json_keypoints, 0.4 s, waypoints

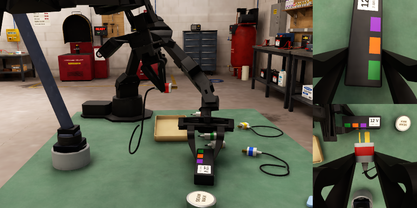R 252 -36 219, 28 1 -96, -1 -100 -1, 24. L 360 13 22, -4 -61 -79, -100 6 0, 45. Camera 318 -714 344, -11 96 -24, 99 11 -2
{"right": {"points": [219.1, -36.5, 334.7, 252.4, -13.7, 219.6, 251.9, -57.5, 219.0]}, "left": {"points": [364.8, 86.6, 117.1, 328.2, 15.3, 22.1, 392.7, 11.4, 22.2]}}

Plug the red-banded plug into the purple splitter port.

{"right": {"points": [219.3, -36.5, 334.7, 252.4, -18.7, 219.5, 251.9, -52.5, 219.1]}, "left": {"points": [367.5, 80.1, 116.5, 343.2, 5.6, 21.6, 397.8, 7.1, 22.2]}}
